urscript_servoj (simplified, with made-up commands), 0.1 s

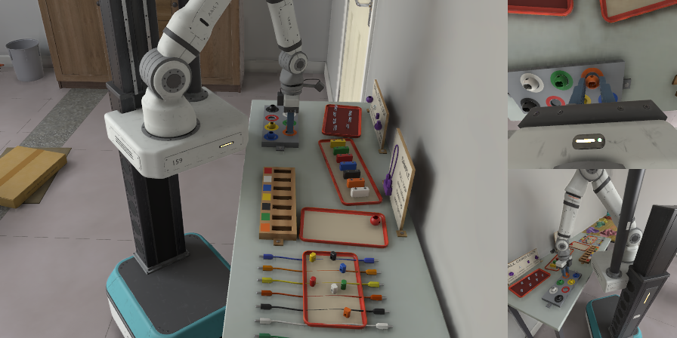R joints -84 36 128 0 16 33, 99 402 46, 0 0 -100, 79 -62 0, 26. Torso joints 522. Base. Camera 1222 -523 846, -68 47 -56, 57 82 0
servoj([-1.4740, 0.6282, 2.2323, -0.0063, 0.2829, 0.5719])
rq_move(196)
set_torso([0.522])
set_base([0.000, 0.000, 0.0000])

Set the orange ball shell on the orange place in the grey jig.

servoj([-1.4737, 0.6315, 2.2314, -0.0072, 0.2806, 0.5636])
rq_move(207)
